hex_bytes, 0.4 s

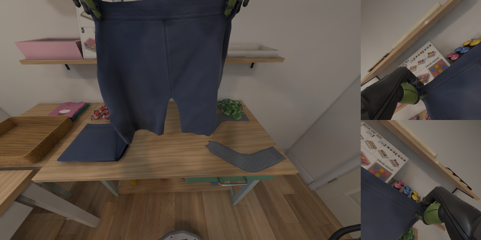R 122 -20 426, -2 86 51, -2 -51 86, 0, tips 15 40 125, 22 51 126, 5 51 126, -12 47 122, -28 49 109. L -209 -17 413, -2 86 51, 2 51 -86, 0, tips 15 -39 125, 21 -53 126, 4 -50 125, -13 -47 122, -27 -49 109. Base. Head -7 40. Camera 1407, 0 65 76, 100 0 0

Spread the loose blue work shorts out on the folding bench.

800800800800800800FFF800800800800800800800800800800800800800800800800800800800800800FFF800800800800800800800800800800800800800800800800800800800800
